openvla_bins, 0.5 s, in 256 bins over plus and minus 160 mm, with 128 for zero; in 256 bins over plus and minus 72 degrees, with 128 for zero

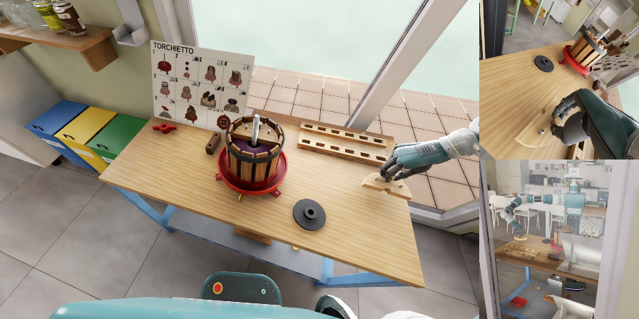R 466 53 561, 0 58 81, -99 -10 7, 10, tips 15 33 124, 24 57 126, 6 58 126, -10 41 57, -22 41 52. Base. Camera 573, 0 -58 -81

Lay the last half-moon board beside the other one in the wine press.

63 87 71 128 169 184 0 128 129 128 128 128 128 128 127 128 128 129 127 128 128 128 128 128 128
